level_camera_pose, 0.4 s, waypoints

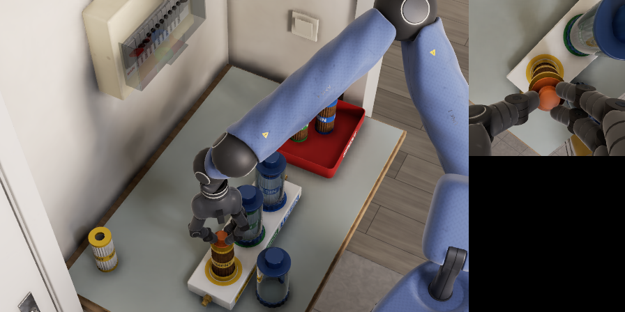R -51 1411 921, 4 100 2, 97 -5 23, 14, tips 0 -19 175, 15 20 177, -15 15 176. Camera 2472, -1 77 63, 100 1 0
R487853480504600502597495523014t500500500i500500500m500500500

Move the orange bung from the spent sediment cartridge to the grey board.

R487847480504600502597495523000t500522490i500479492m500487494
